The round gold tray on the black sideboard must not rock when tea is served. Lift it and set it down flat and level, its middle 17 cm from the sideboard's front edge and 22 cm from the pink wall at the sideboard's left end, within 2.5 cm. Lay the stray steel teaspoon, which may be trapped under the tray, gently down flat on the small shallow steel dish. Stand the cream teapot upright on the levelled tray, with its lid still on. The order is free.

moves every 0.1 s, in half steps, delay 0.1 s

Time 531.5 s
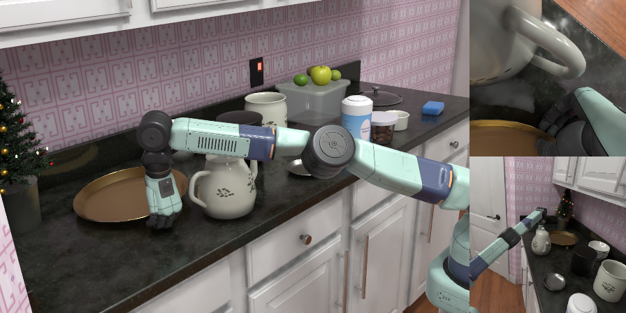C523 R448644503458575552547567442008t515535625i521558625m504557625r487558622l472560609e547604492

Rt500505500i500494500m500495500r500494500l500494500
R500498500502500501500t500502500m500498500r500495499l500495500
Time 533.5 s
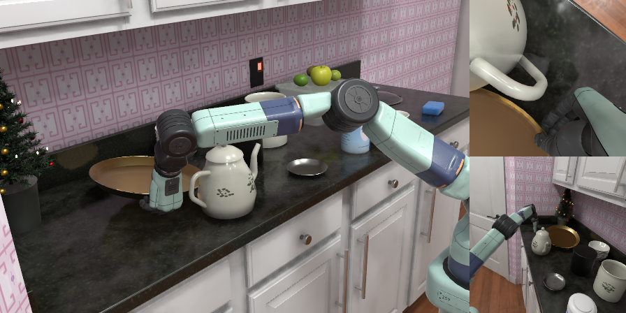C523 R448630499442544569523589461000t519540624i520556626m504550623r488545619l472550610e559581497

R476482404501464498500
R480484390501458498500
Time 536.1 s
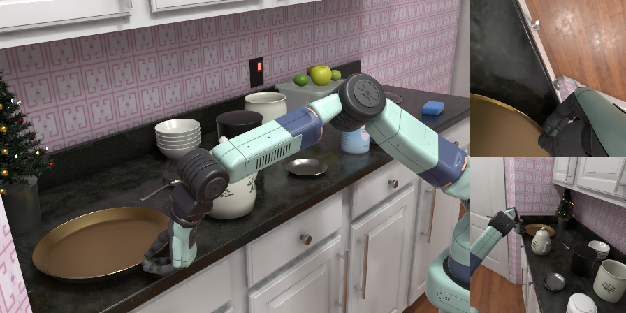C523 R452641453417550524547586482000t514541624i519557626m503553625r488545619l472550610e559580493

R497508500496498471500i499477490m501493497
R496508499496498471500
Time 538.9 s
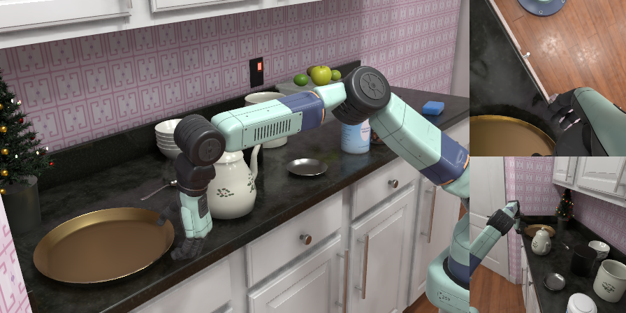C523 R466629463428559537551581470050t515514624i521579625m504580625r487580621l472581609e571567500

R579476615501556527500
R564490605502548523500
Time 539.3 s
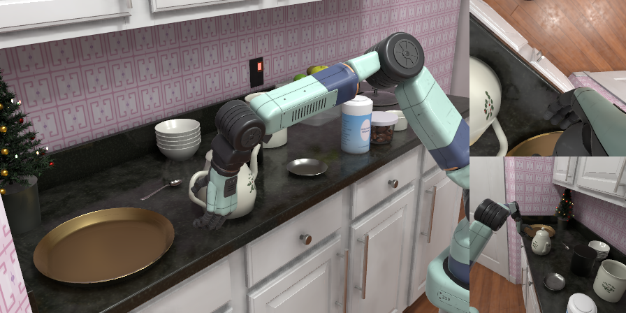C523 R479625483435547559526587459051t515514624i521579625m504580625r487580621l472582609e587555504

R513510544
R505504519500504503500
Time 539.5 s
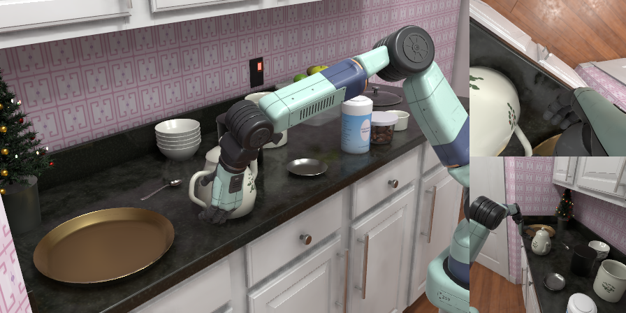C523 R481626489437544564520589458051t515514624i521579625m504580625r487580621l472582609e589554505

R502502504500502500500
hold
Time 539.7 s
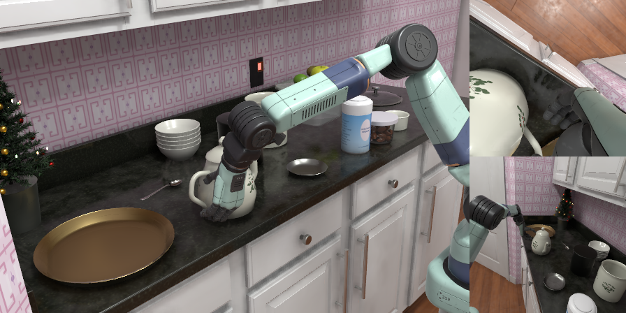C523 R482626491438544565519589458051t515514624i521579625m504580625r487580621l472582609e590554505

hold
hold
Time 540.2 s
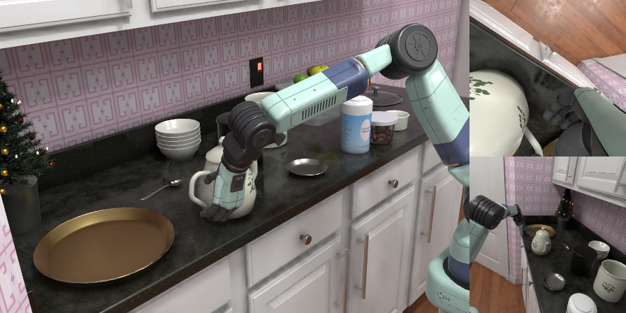C523 R482626490438544565519589458051t515514624i521579625m504580625r487580621l472582609e589554505

R464542537509500510500
R461544538513500513500
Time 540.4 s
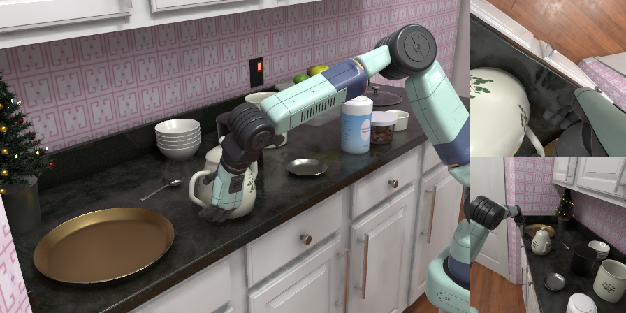C523 R479629493437541566516590459051t515514624i521579625m504580625r487580621l472582609e587555505

R461540538516500516500
R463530535522500518500e476514491
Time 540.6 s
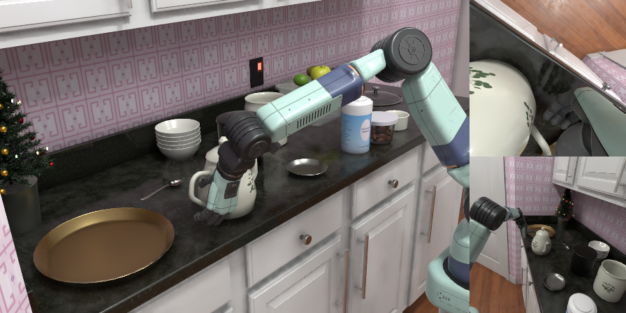C523 R476632496436537567513592463051t515514624i521579625m504580625r487580621l472582609e585557504

R469512531533498520500
R475498526543498520500
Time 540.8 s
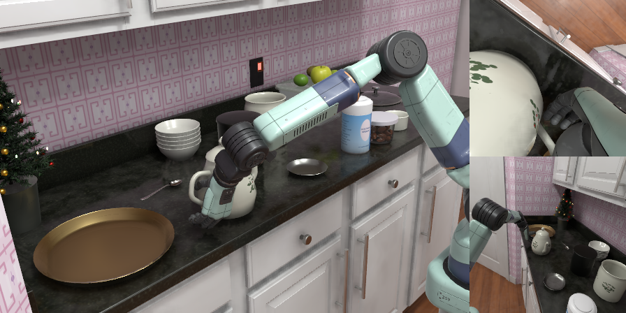C523 R473634499434529570508595469051t515514624i521579625m504580625r487580621l472582609e583558503

R482484519547496518500
R486476517548496514500
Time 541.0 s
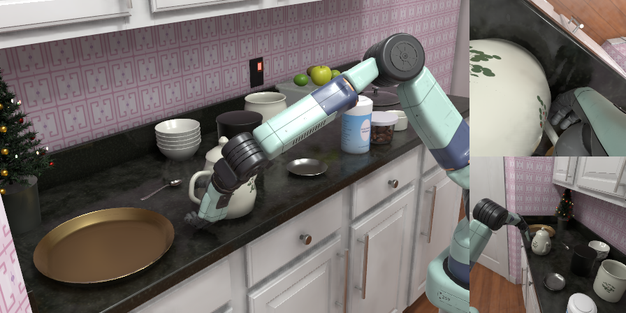C523 R471634502432516572503598481051t515514624i521579625m504580625r487580621l472582609e582558499

R493470512541496503500
R498464509534498497500
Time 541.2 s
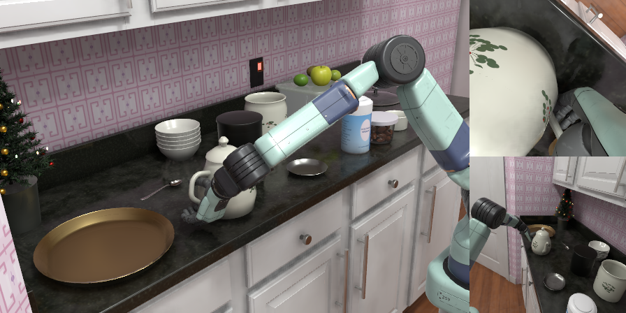C523 R470631503431503572499600494049t515516624i521579625m504580625r487580621l472582609e581558496

R502452504522500495500
R502446504t496497500
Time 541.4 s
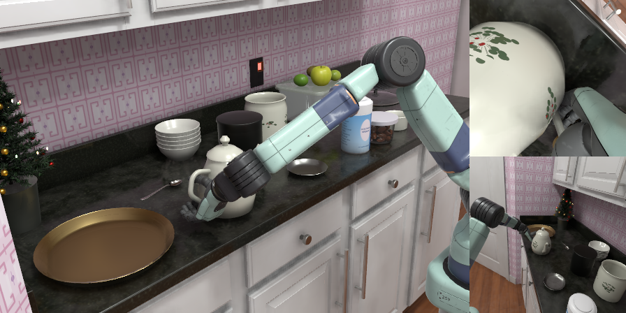C523 R469629504431498572500600503048t519517624i519581625m504580625r487580621l472582609e581558495

R502456501t493495500i502498501
Rt492494500
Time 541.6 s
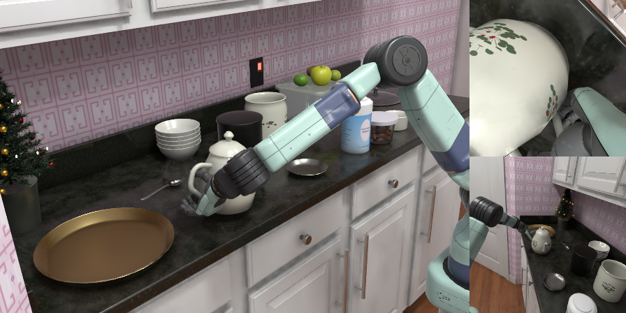C523 R470624504431495572500600506048t520518624i519581625m504580625r487580621l472582609e582557494

R500490500t491494500i502497501
Rt490494499i503497500
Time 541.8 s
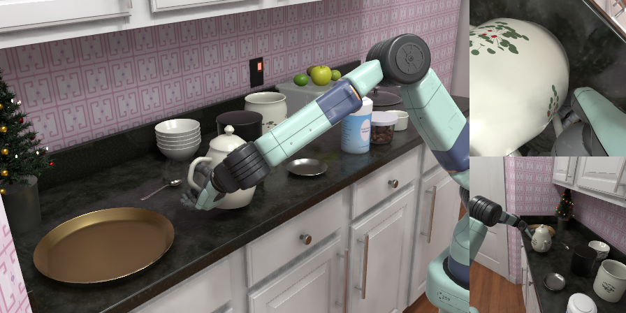C523 R470622504431495572500600506049t520517625i519581626m504580625r487580621l472582609e583556494

Rt490494499i503496500
Rt490494499
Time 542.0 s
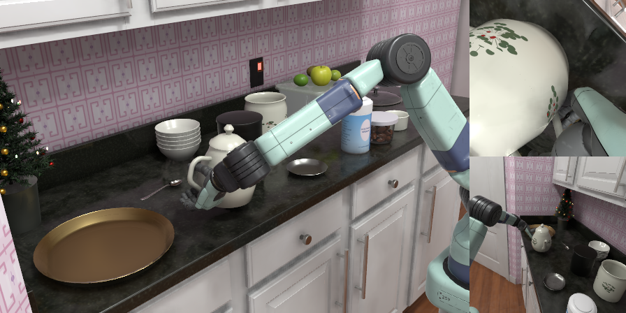C523 R470622504431495572500600506049t518516625i520580626m504580625r487580621l472582609e583556494

Rt490493499i503497500
hold
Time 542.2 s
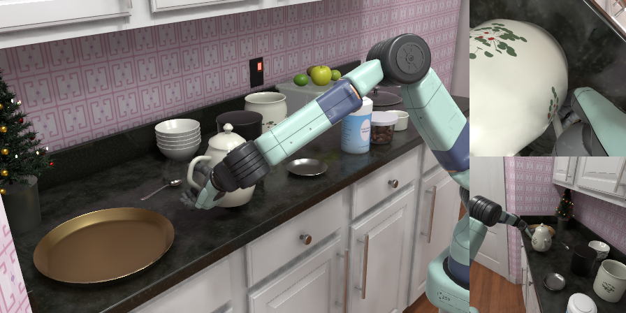C523 R470622504431495572500600506048t516516624i520579626m504580625r487580621l472582609e583556494

Rt491493499
hold
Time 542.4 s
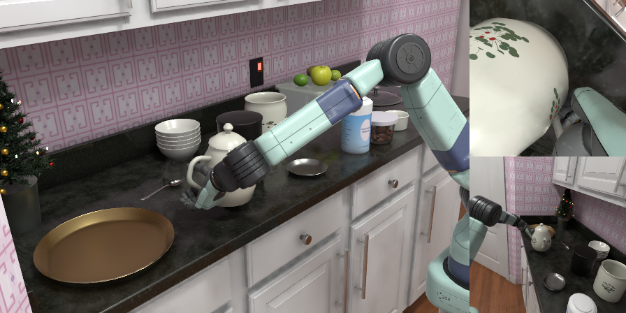C523 R470622504431495572499600506048t515516624i521578626m504580625r487580621l472582609e583556494

Rt492493499i502499500
R497494497
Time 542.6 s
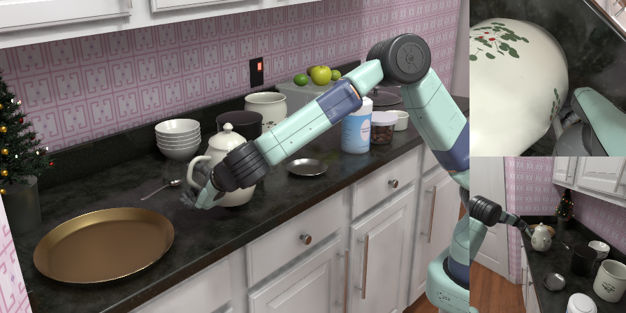C523 R470622504431495572499600506049t515515624i521578626m504580625r487580621l472582609e583556494

R488480490502496494500t492493499i502500500e495504506
R472468477502492494500t493492499
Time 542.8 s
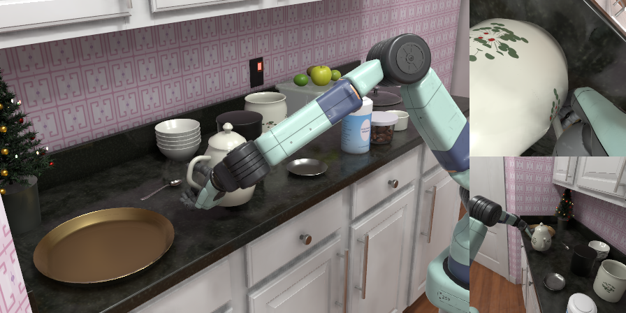C523 R469622504431495572499600506049t515515624i521578626m504580625r487580621l472582609e582556494

R457462464503486497500
R442468451503482497500i502501499
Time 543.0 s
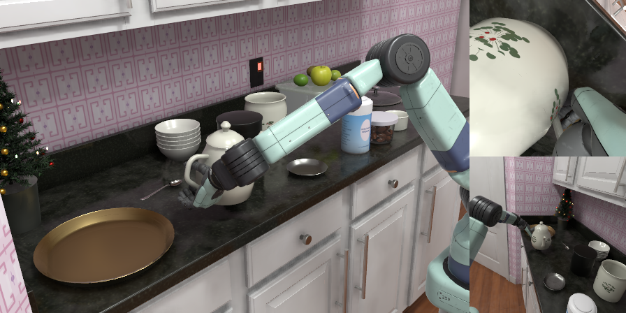C523 R467619502429496571500600506049t515515624i521578626m504580625r487580621l472582609e581557494

R426480439503476497500
R415490430503472497500
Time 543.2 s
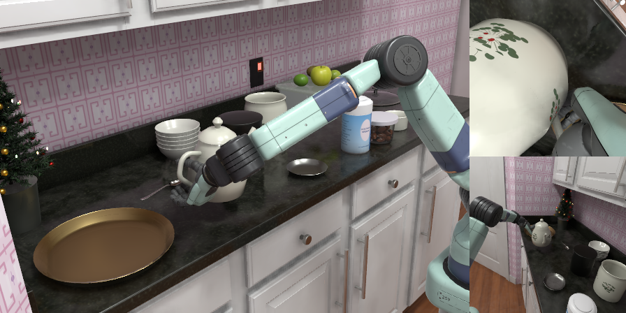C523 R462617498426495567499600506049t515515624i521577625m504580625r487580621l472582609e579559493

R411496423503470497500t493492499i501502500e446544489
R409500424503470497500i501503501
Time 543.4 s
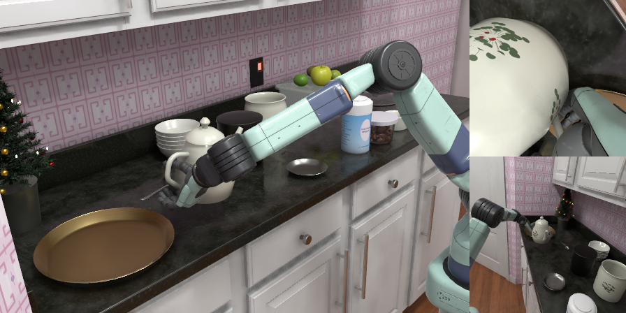C523 R454616491421495561499600506048t515515624i521577625m504580625r487580621l472582609e575562492

R408500423503468497500t493491500
R408502426503468497500i502503501
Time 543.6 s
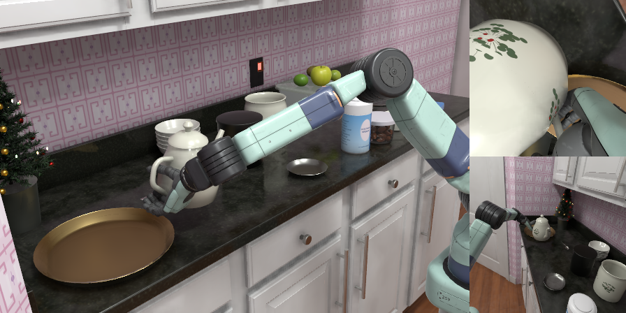C523 R446616485416495554498600506049t515515624i521578625m504580625r487580621l472582609e570567491

R408500423503468497500t493491499
R408502423503468497500i502502500
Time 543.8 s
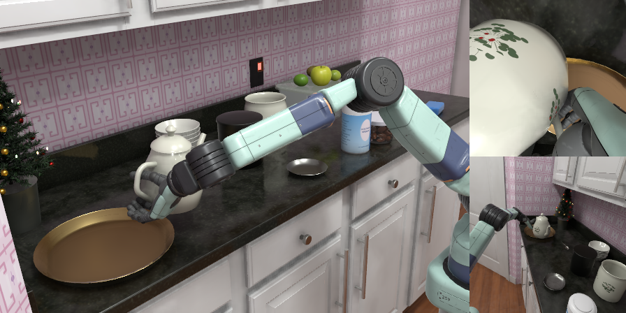C523 R438616478411495546498600506051t514514625i521580626m504580625r487580621l472582609e566571489

R408502423504470498500e441576471
R411504426504470498500t494492499
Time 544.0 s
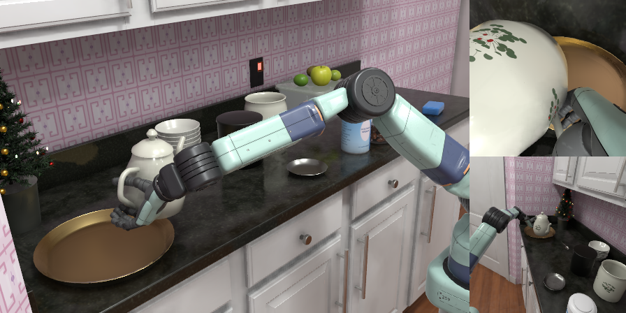C523 R430617471407495538497600505050t514514625i521579626m504580625r487580621l472582609e561577487

R420510433504474498500
R434518448504478498500
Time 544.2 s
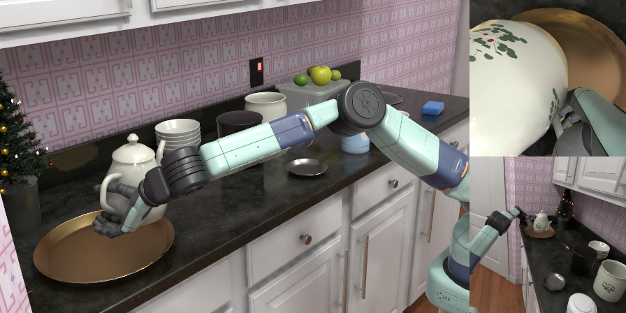C523 R423617465405495530497600505050t515514625i521579626m504580625r487580621l472582609e556584484

R451530462504484498500
R468540476
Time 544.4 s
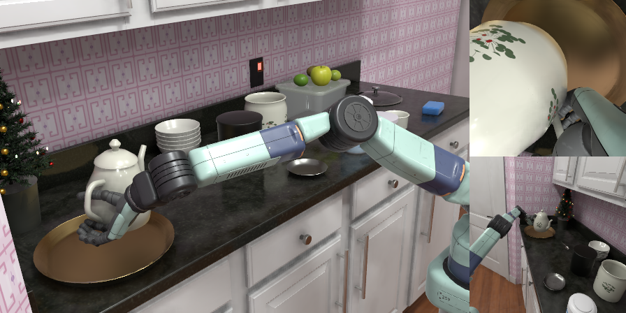C523 R417619460403495524496600505050t515514625i521579626m504580625r487580621l472582609e553589482

R482546485503494497500
R491546492t494492499
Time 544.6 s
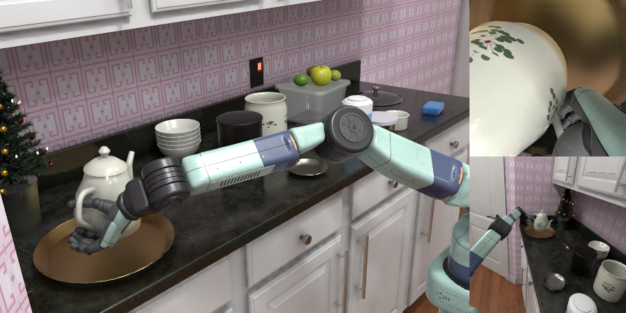C523 R414623458403495522496600505050t515514625i521579626m504580625r487580621l472582609e551593480

R497538495498498496500t494492498i503501499
R501530496497500495500
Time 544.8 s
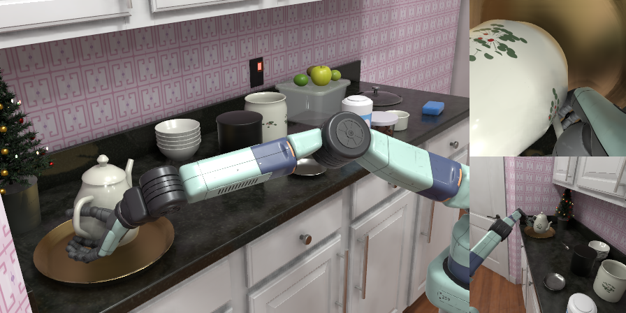C523 R413627458402496521497600504050t515514625i521579626m504580625r487580621l472582609e551594480

R503524497494500495500
R503520497495500493500t493489499i502503500
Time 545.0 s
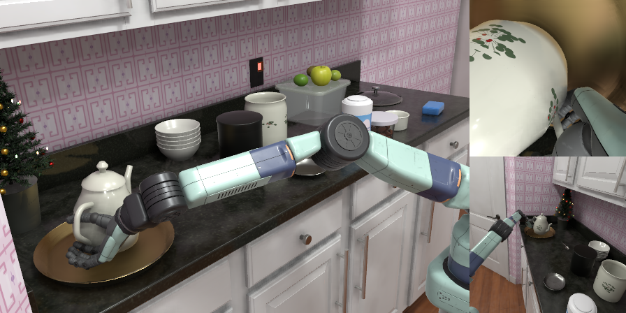C523 R413629457402497521497600502048t515516624i522578625m504580625r487580621l472582609e550595480

R501514498497500495500t498494500i500501501
Rt502499501i499500501
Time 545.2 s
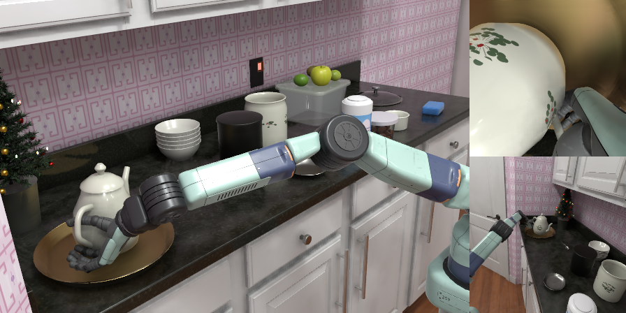C523 R414631457402499521499600500053t512511623i522579625m504580625r487580621l472582609e550595481

Rt503502501
hold
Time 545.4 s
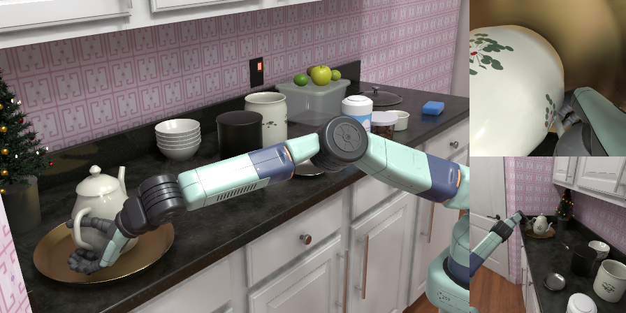C523 R413632457402500521500600500055t513510624i521580625m504580625r487580621l472582609e550596481

hold
R507502498492500491500t501501500m500499500
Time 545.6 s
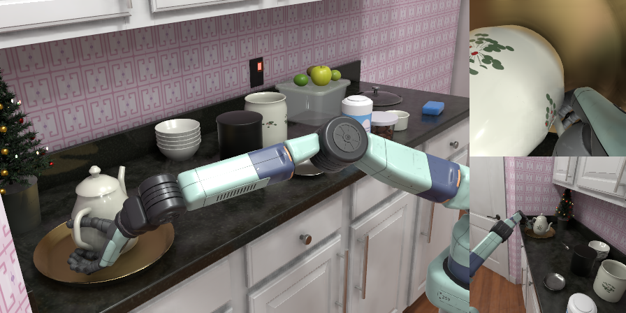C523 R414632457402500521500600500053t514512624i521580626m504580625r487580621l472582609e550596481

R514506496484502479500t501502500
R519508495473504467500
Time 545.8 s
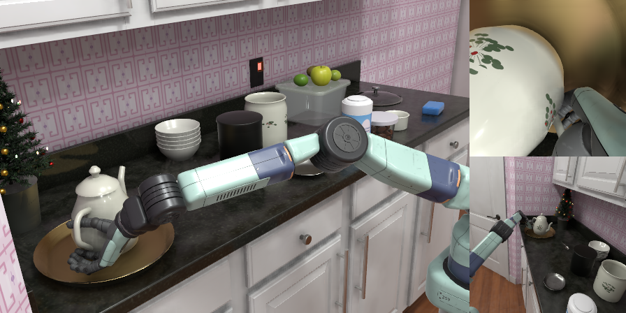C523 R414632457402502521502600498052t515513624i521579626m504579625r487580621l472582609e550596481

R524508494468504460500
R528502492470504462500m500501500
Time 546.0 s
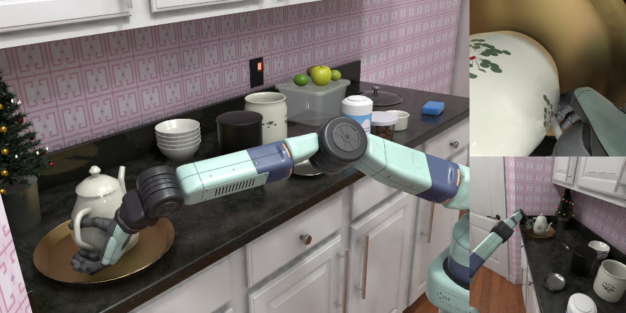C523 R416633456403514522512599490050t515514624i521579626m504579625r487580621l472582609e549598481

R536492491474502465500
R546476489483500470500
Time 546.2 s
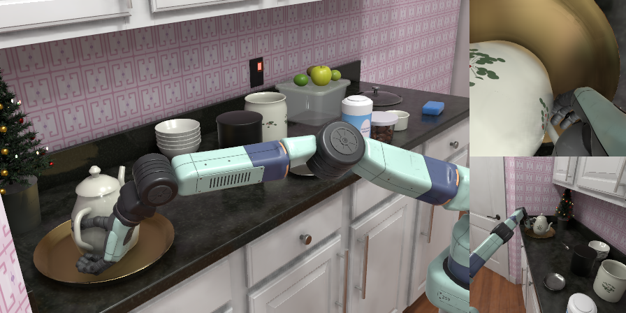C523 R418633456406526521523596481050t515514624i521579626m504579625r487580621l472582609e548600479

R557462491491500477500
R567450491495500481500e520450529
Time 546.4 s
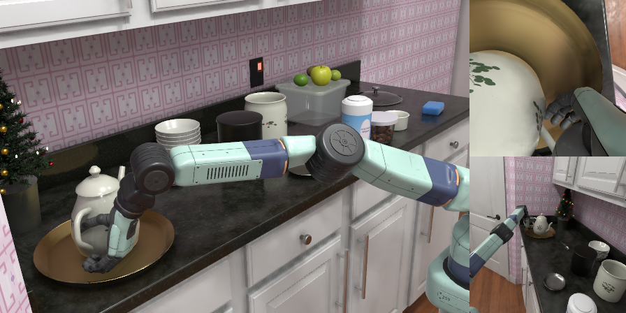C523 R422632455408535519531592476050t515514624i521579626m504580625r487580621l472582609e549598480

R576448493500500484500
R590448502499502489500
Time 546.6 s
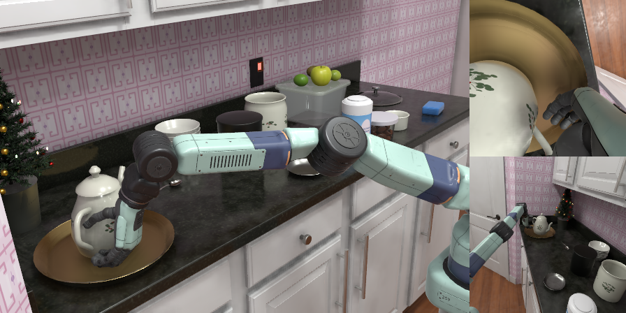C523 R428628454410540519535590475050t515514624i521579626m504580625r487580621l472582609e551593483

R602450512498510490500
R602460528493532486500
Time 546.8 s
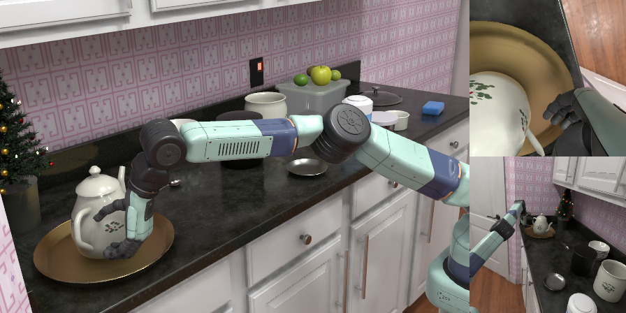C523 R435624454412543519538589475050t515514624i521579626m504580625r487580621l472582609e556585490

R593474536488558480500
R579486545485580474500
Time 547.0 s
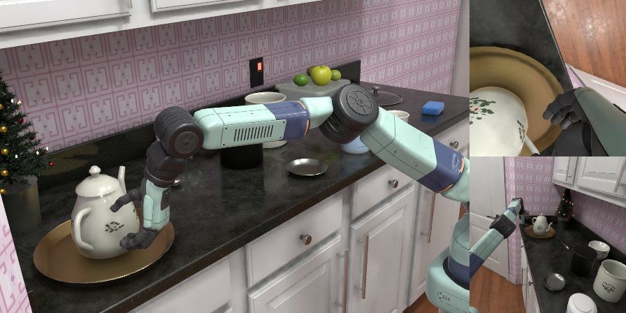C523 R444620456415547526539587470050t515514624i521579626m504580625r487580621l472582609e560579492

R573490550483594470500
R570492553482600469500e488516474
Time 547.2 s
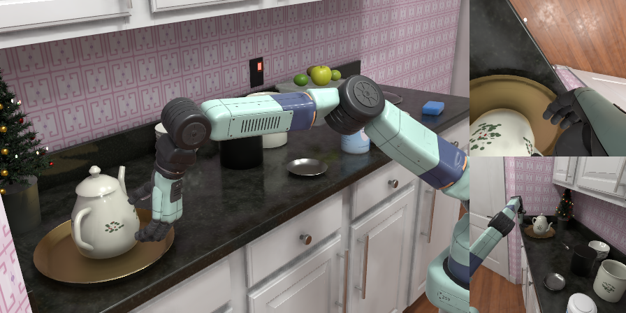C523 R451620461427554542537583457050t515514624i521579626m504580625r487580621l472582609e560578491

R568490556482602469500
R563492555483596470500
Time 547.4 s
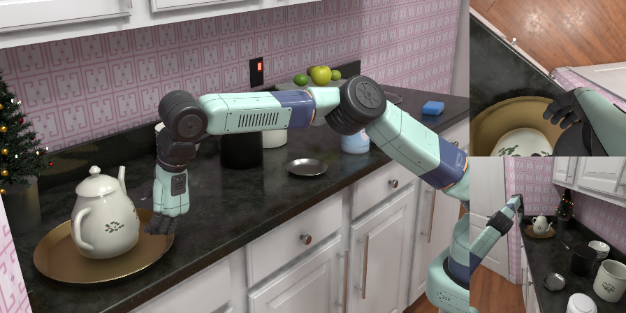C523 R458619466447562557529577443050t515514624i521579626m504580625r487580621l472582609e559579489

R556494552485588472500
R545496543488570477500
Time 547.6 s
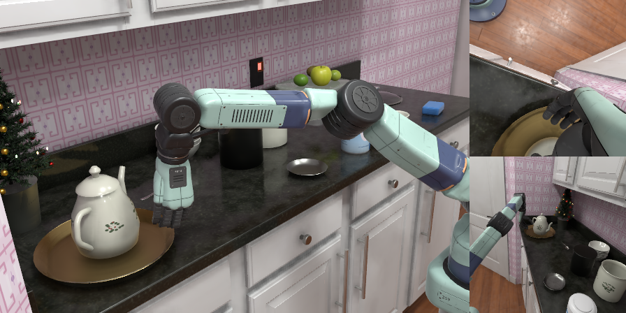C523 R464619471470569566518572433050t515514624i521579626m504580625r487580621l472582609e558581488

R534498531490552484500
R522498518495530491500
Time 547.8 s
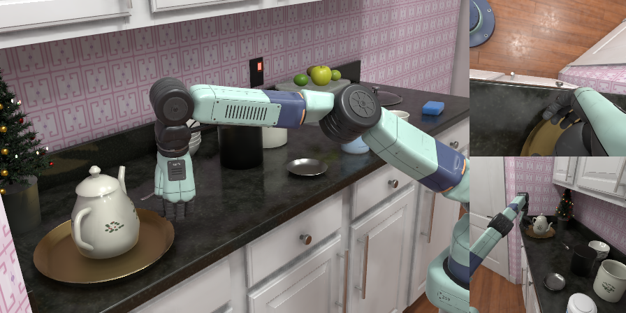C523 R469619475488573567509568427050t515514624i521579626m504580625r487580621l472582609e557583488

hold
hold
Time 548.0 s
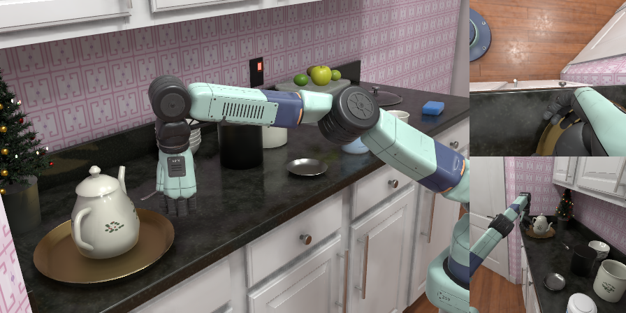C523 R471618476496575567504567426050t515514624i521579626m504580625r487580621l472582609e557583489

hold
hold
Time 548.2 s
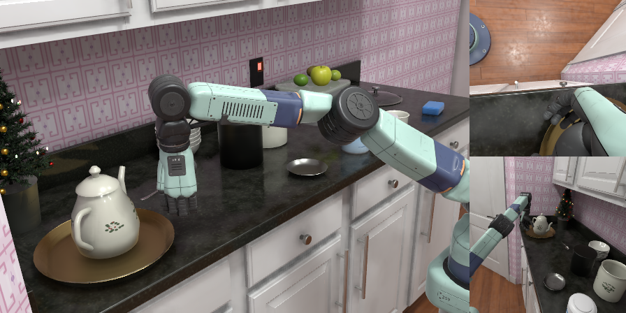C523 R471618476497574567504567426050t515514624i521579626m504580625r487580621l472582609e557583489

Rt500499500i500502500m500499500
Rt500494501i499506501m500489495r500494499l500498500
Rt500485501i497516501m501471479r501474487l502483498
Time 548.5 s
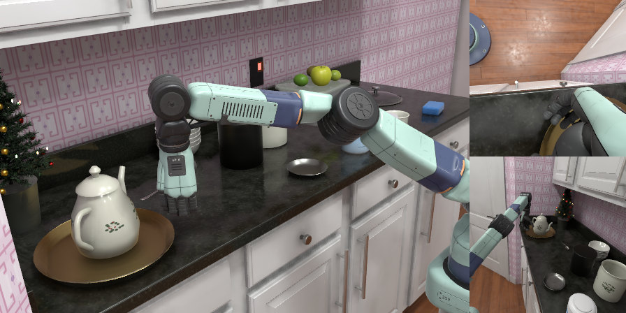C523 R471618476497574567504567426052t515513625i521581626m504577624r487579621l472582609e557583489

Rt501483500i495522498m502467460r502463468l506462483
Rt500482498i495516498m501479462r503469453l507460461
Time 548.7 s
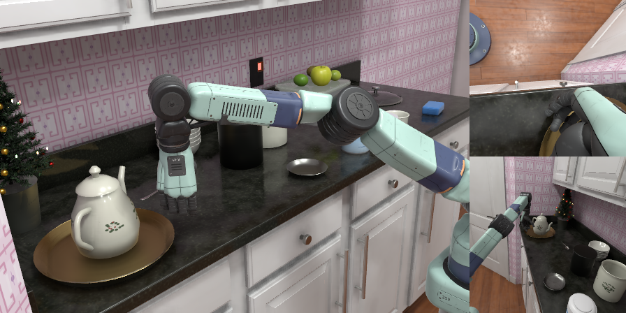C523 R471618476497574567504567426057t515501625i518595626m505551603r488553607l475561605e557583489

Rm501492475r502488462l504477456
Rm501499488r501498478l501494472
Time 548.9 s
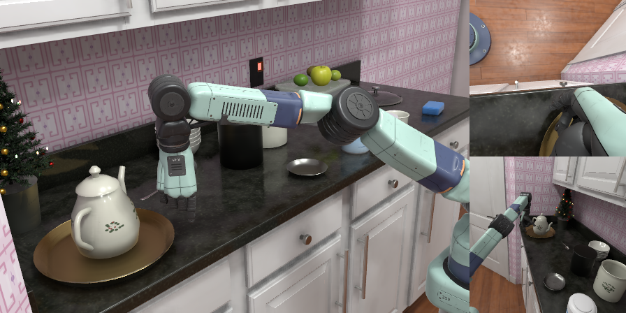C523 R471618476497574567504567426067t515492624i516603625m506544581r490540574l479537572e557583489

Rt500496499i500502499m500499494r500500493l499502490
Rm500500496r500500498l500501497
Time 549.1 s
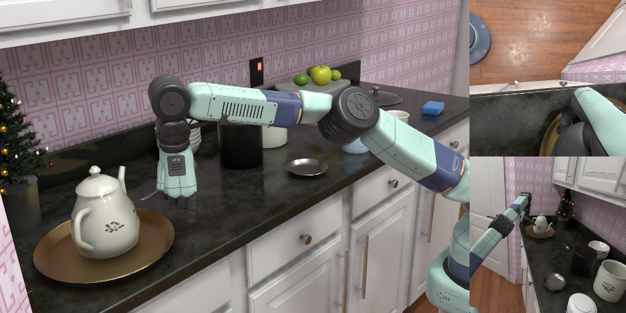C523 R471618476497574567504567426069t515489623i515603625m506544576r490540568l479538563e557583489

Ri500503499r500500498l500501497
Rt500502501i500498501
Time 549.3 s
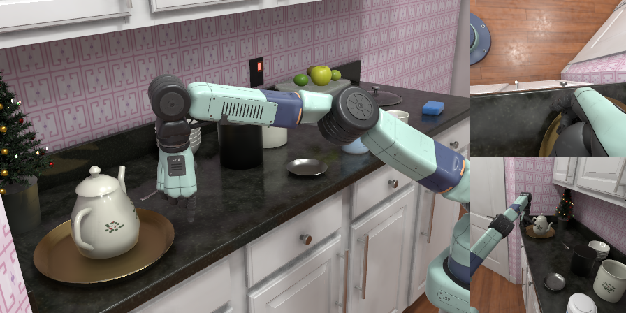C523 R471618476497574567504567426070t515488623i515602625m506544575r490540567l478539561e557583489

R497500510497510503500t500512501i500488500r500500499
R494502526492522506500i500488501
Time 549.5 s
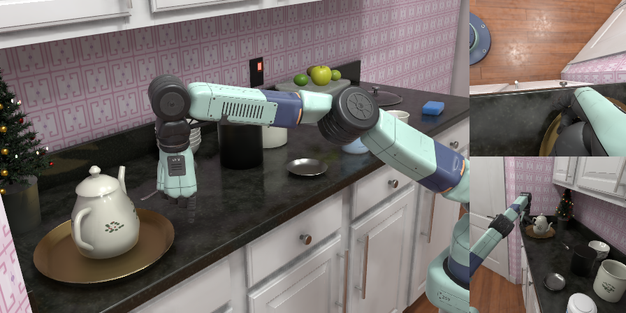C523 R471618476497575567503567425064t515491624i515598626m506544574r490540566l478539560e557583489

R488502552483544512500t500512500i500490495
R481502576475564518500t500509496i500489486
